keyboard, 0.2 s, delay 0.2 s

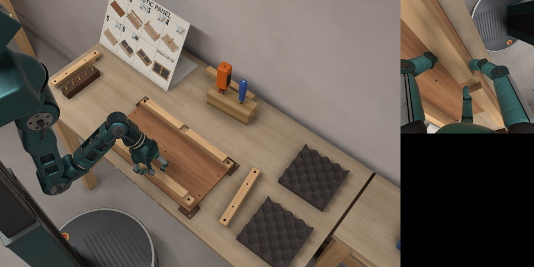R -185 1278 693, -2 100 -3, -98 -2 19, 64, tips 0 -53 153, 12 7 155, -46 27 153. Base. Camera 1351, 0 84 55, 100 0 0

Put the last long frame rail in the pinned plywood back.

> a1 f2 x14
